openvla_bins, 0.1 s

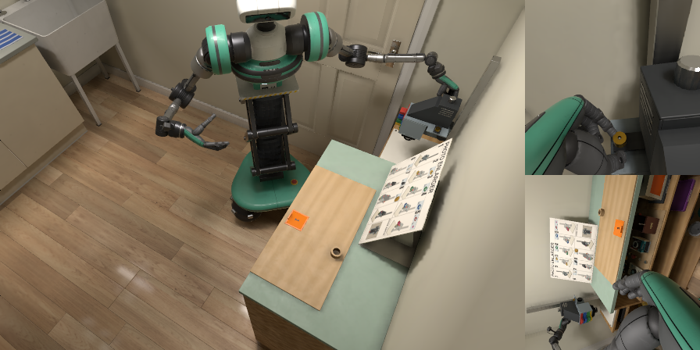R -167 -175 1328, 90 -42 6, 41 90 13, 96, tips 15 -12 123, 21 106 124, 4 106 125, -13 107 122, -28 104 102. L 840 -320 1563, -5 90 43, -96 -16 22, 10, tips 15 -29 124, 15 -66 126, 6 -43 74, -10 -40 66, -21 -39 60. Base. Camera 2064, -4 -59 -81

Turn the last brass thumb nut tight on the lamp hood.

128 128 128 128 128 128 255 128 128 128 128 128 128 128 128 128 128 128 128 128 128 128 125 131 126 128 128 128 24 128 128 128 128 128 128 128 128 128 128 128 128 128 128 128 128 128 128
